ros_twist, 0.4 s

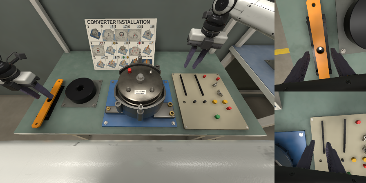R 542 -278 146, 0 1 -100, -22 -98 -1, 32. L 411 497 49, 0 0 -100, 0 -100 0, 61. Base. Head 0 57. Camera 140 0 519, 54 0 -84, 0 -100 0

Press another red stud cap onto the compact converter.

right_twist: {linear: {x: 0.053, y: -0.213, z: -0.086}, angular: {x: 0.00, y: 0.00, z: 0.27}}
right_gripper: {position: 0.032}
left_twist: {linear: {x: 0.000, y: 0.000, z: 0.000}, angular: {x: 0.00, y: 0.00, z: 0.00}}
left_gripper: {position: 0.061}
cmd_vel: {linear: {x: 0.000, y: 0.000}, angular: {z: 0.000}}
head: {pan: 0.00, tilt: 0.00}
